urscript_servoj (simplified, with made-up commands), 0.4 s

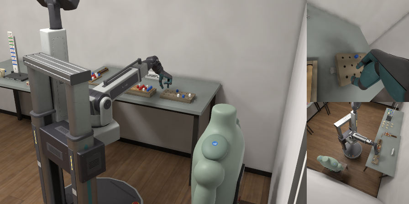R joints -8 101 69 -20 -70 34, 691 43 866, 0 1 -100, 91 -42 0, 11, tips 15 26 122, 15 68 123, 6 36 86, -8 31 78, -18 32 70. Torso joints 465. Base. Camera -931 -1347 1673, 67 62 -40, 69 -73 2
servoj([-0.1372, 1.7562, 0.069, -0.3460, -1.2136, 0.5999])
rq_move(225)
set_thumb([0.015, 0.026, 0.122])
set_index([0.015, 0.068, 0.123])
set_middle([0.006, 0.036, 0.086])
set_ring([-0.008, 0.031, 0.078])
set_little([-0.018, 0.032, 0.070])
set_torso([0.465])
set_base([0.000, 0.000, 0.0000])

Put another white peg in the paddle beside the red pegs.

servoj([0.0116, 1.7392, 0.091, -0.2704, -1.1505, 0.4565])
set_thumb([0.015, 0.027, 0.121])
set_ring([-0.009, 0.031, 0.077])
set_little([-0.018, 0.033, 0.070])
